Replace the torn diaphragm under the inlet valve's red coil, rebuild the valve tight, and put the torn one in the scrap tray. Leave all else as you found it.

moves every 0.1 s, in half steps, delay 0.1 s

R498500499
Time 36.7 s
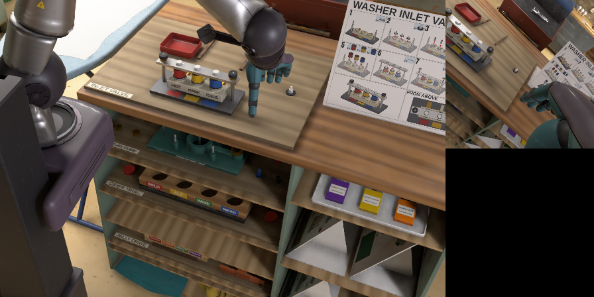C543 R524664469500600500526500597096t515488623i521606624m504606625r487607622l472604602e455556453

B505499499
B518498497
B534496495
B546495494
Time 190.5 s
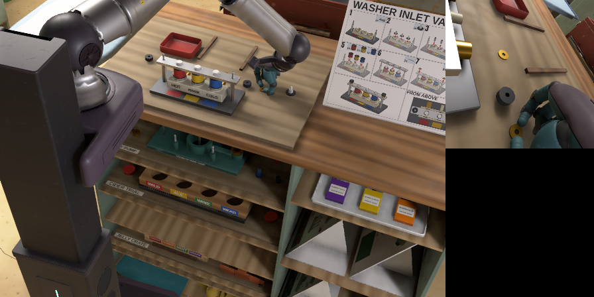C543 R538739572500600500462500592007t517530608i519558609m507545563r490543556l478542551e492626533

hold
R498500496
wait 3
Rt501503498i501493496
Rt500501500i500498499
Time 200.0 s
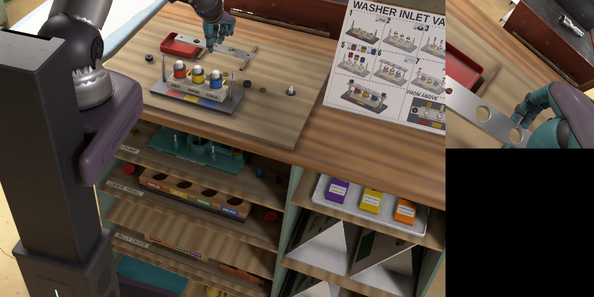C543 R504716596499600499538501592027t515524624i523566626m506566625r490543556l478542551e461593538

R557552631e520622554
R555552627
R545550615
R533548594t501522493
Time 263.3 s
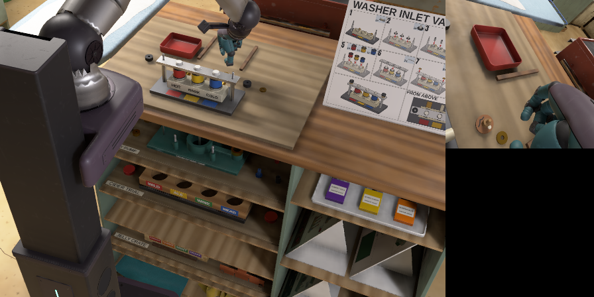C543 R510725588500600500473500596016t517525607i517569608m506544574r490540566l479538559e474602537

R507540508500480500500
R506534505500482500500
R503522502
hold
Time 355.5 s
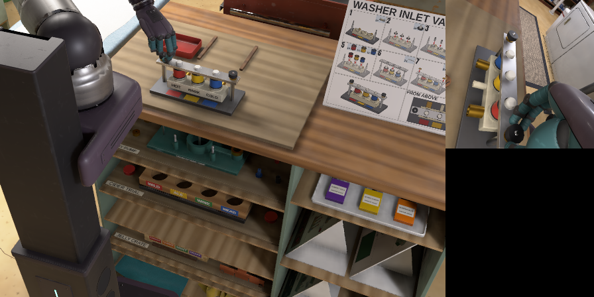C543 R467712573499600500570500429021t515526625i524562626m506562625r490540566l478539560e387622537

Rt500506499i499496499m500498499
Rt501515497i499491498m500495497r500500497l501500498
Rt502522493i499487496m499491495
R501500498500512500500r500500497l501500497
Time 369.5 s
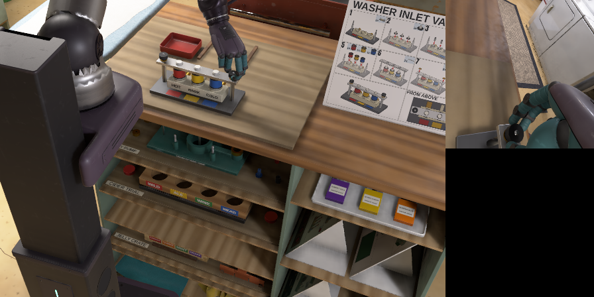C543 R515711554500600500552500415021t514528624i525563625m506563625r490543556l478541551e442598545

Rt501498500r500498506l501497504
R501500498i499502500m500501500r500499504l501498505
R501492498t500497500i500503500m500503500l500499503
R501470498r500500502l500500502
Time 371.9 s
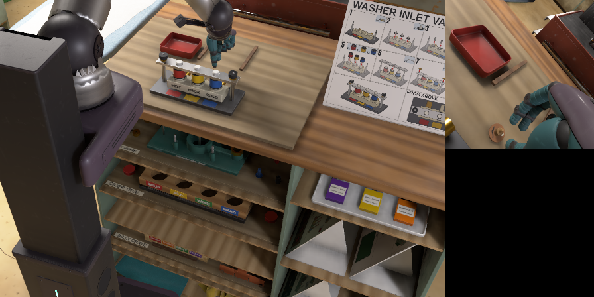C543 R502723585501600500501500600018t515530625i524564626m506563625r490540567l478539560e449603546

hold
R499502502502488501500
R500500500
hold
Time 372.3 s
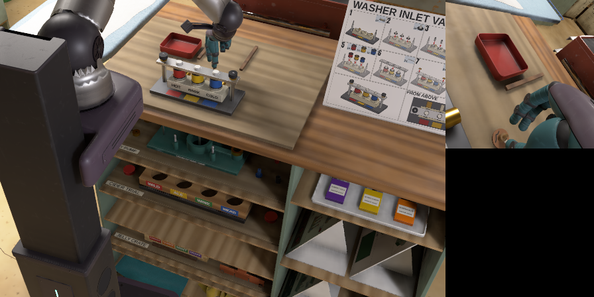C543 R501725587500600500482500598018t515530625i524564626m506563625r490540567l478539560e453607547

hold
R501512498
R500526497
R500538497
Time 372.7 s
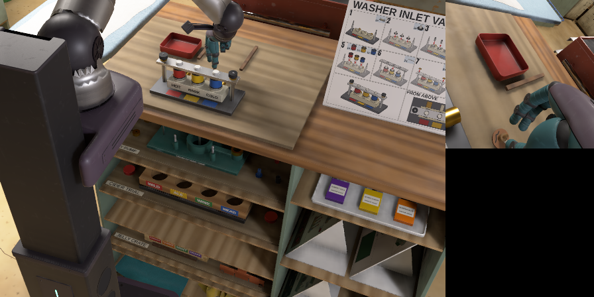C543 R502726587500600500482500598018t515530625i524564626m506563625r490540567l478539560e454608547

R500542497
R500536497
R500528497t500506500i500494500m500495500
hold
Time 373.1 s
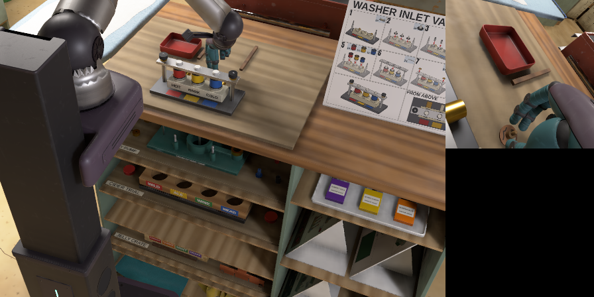C543 R502733587500600500482500598016t515531625i524563626m506562625r490540567l478539560e456613548

R501508498t500506500i500494500m500495500
Rt500505500i500493500m500495500
R501500498t500505500i500494500m500495500
Rt500500499i500499499m500495499
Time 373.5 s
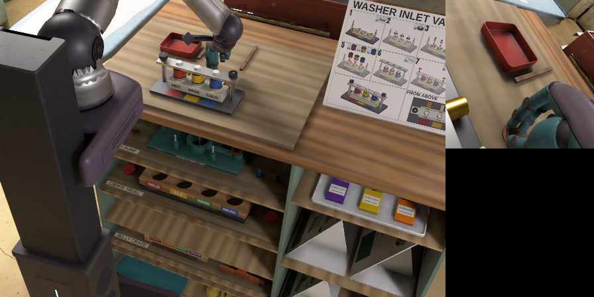C543 R502733587500600500482500598006t515536625i524556626m506557626r490540567l478539560e456614548

Rt500506498i499496498m500498499r500500499
Rt501512496i498494498m500497498r500500497l501501498
Rt501514496i498493498
Rt501514496m499496498r500500497l501501497
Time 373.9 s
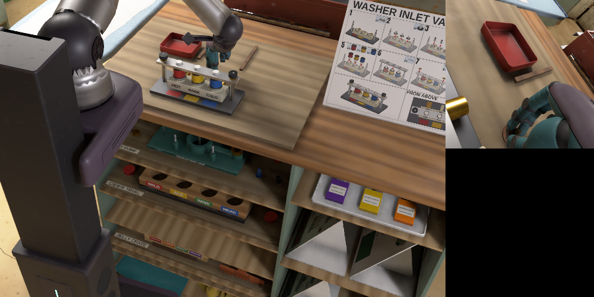C543 R502733587500600500482500598003t515537625i524555626m507556625r490540564l479539558e456614548

R500496497t502515495i498492497m499494497r500500497
R497490500500502500500t502514495r500500497l500500498
R487476515500506500500r500500497l500500498
R472462534500512500500r500500497l500500498
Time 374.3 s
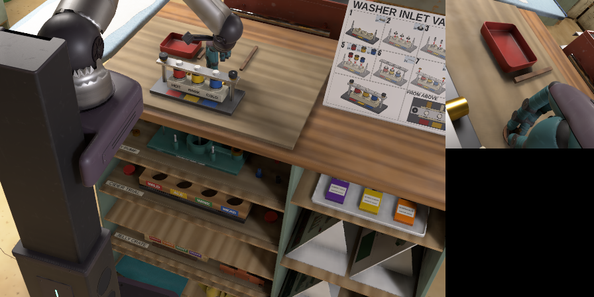C543 R502733587500600500483500598002t515538624i524555626m506556625r490540561l479540556e456614548

R452456562500516500500
R434458583500522500500r500501497l500501498
R421464598500524500500
R415472606500524500500e419488505
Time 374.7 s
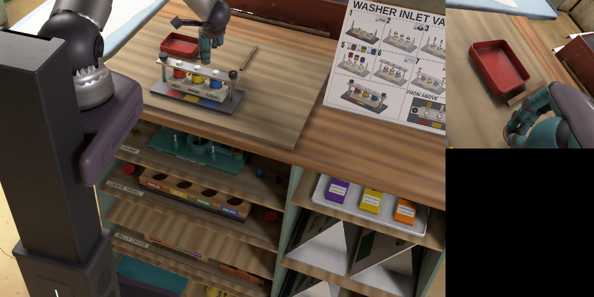C543 R492726599499600500493500600002t515538624i524555626m506556625r490541558l478541553e446607548

R413480608501524498500r500501498l500501498
R416486604501522498500
R428490588501520498500
R445492569501516498500i498491497r499502499
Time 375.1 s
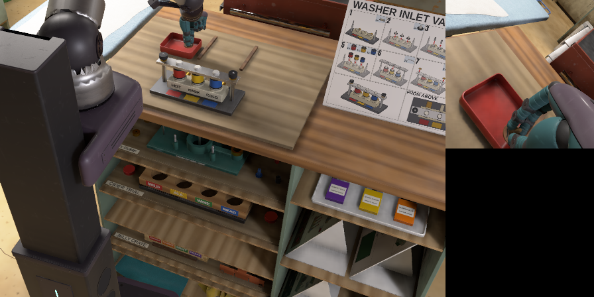C543 R479724615500600500506500600002t515538624i524555626m506556625r490542556l478542551e435607549

R468494541
R483496520
hold
R499498502502500501500
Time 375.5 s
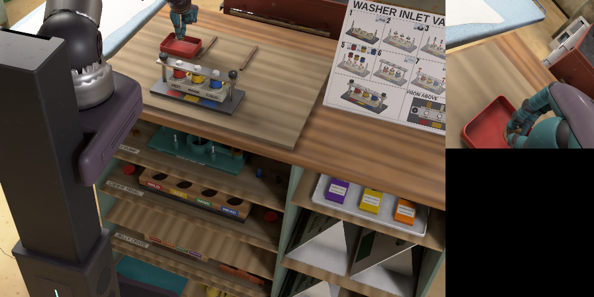C543 R475723620500600500510500600002t515538624i524555626m506556625r490543556l478542551e433608549

hold
R501498498t501514495m500493497
R502502497
R507522498
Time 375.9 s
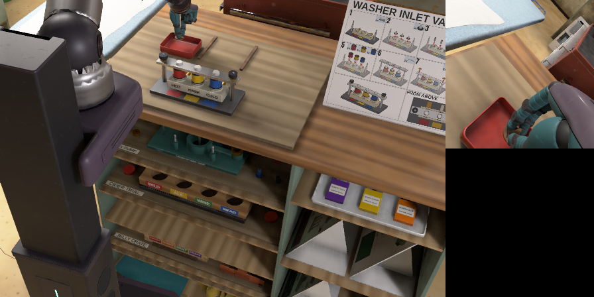C543 R475723621500600501510499600002t515538624i524555626m506556625r490543556l478542551e433608549

R511542498
R511552498
R508550499
R504534498
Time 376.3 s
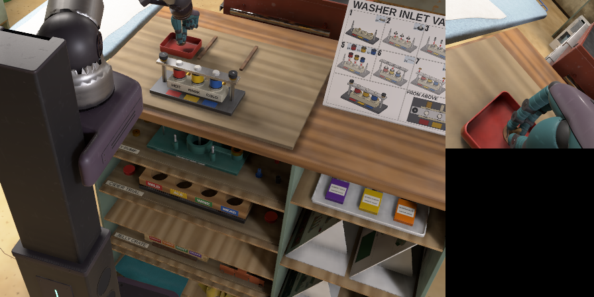C543 R476730621500600500510500600002t515538624i524555626m506556625r490543556l478542551e435614551

hold
hold
hold
hold
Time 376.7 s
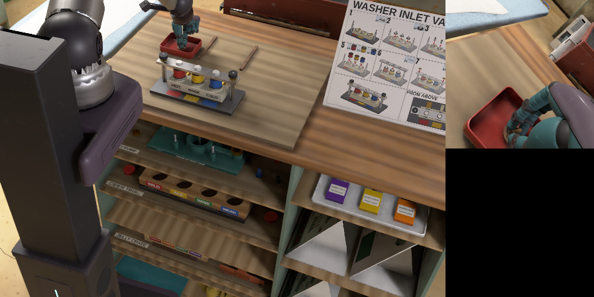C543 R476733621500600501510499600002t515538624i524554626m506556625r490543556l478542551e435615551

Rt501507498i499496498m500497498
Rt500501500i500501500m500500501
Rt500498500i500502500m500502500
Rt500496500i500504500m500504500
Rt500494500i500509500m500507500r500499502l500499501
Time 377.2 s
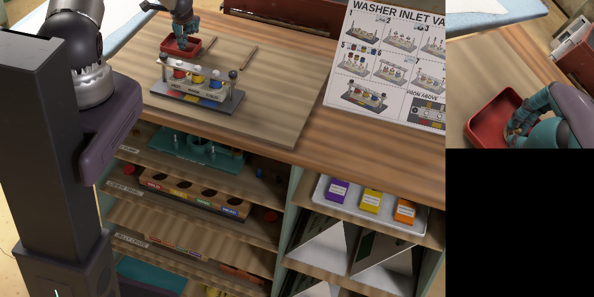C543 R476733621500600501510499600005t515536625i524556626m506557626r490543556l478542551e435615551

Ri500509500m500507500r501496503l500500503
Rt500498500i499508500m500506500r500499505l500499503
Rr500499504l501498506
R502484497t500499500i499504500r500500507
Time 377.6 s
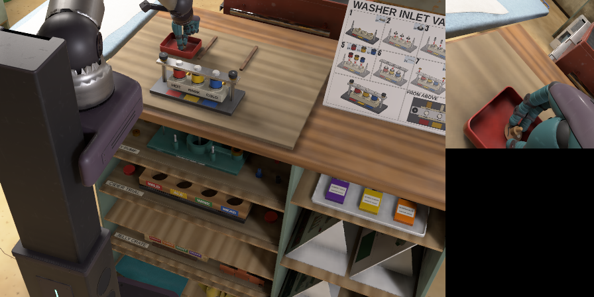C543 R476733621500600501510499600017t515531625i524563625m506564625r490540559l478541553e435615551

R502460497r500499505l500500503e493474492
R503426492i501499500m500498500r500500504l500500502e487448483
R504396481i501497500e483422473
R505376469t500487500i501509500m500511500
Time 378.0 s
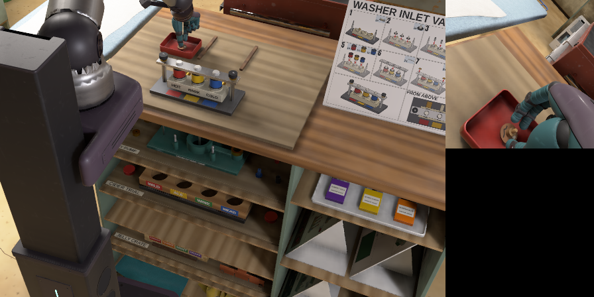C543 R476726621500600501510499600020t515531625i523566625m506564625r490540566l478540558e433609549

R508366456t500475500i500522500m500524500l501500501
R508366449t500476500i500523500m500524500
R510368445t500485499
R511382448
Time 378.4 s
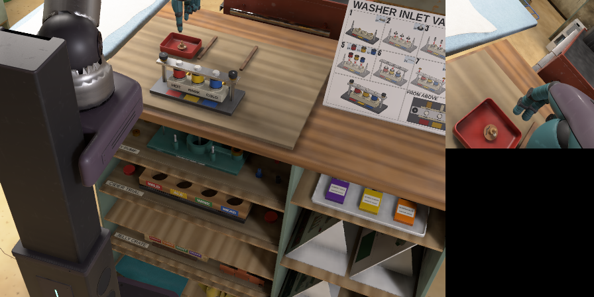C543 R477706615500600501510499600064t515508625i524586626m506587626r490540566l479539560e431592541

R509402457m500501500
R505432469
R504460481
hold
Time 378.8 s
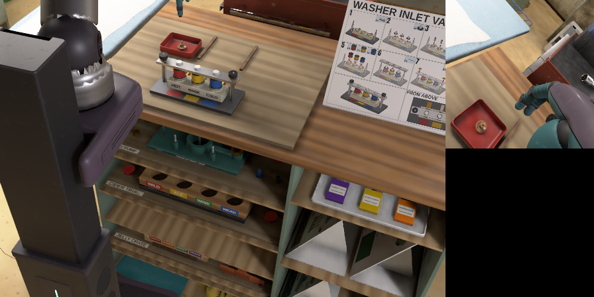C543 R478692609500600501510499600070t515505624i524589625m506589625r490541566l479539560e430583535

hold
hold
hold
hold
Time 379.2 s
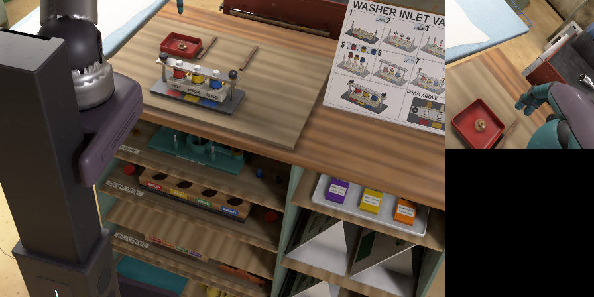C543 R479690608500600501510499600070t515505624i524589625m506589625r490541566l479539560e429582534

hold
hold
hold
hold
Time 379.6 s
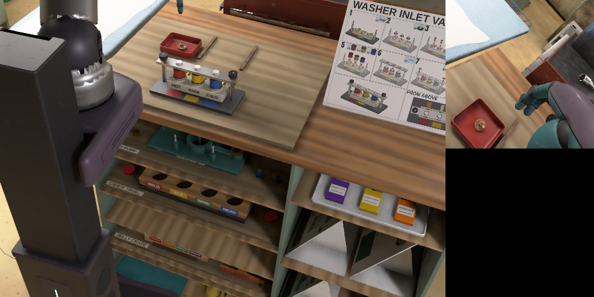C543 R479690608500600501510499600070t515505624i524589625m506589625r490541566l479539560e429582534

hold
hold
hold
hold
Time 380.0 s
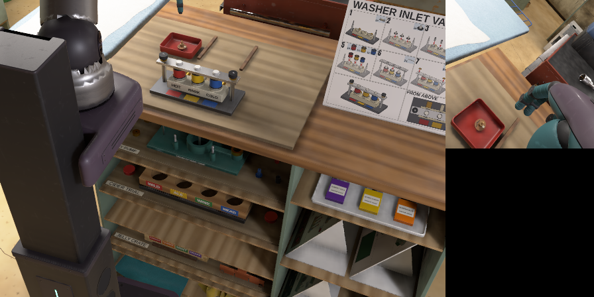C543 R479690608500600501510499600070t515505624i524589625m506589625r490541566l479539560e429582534

done
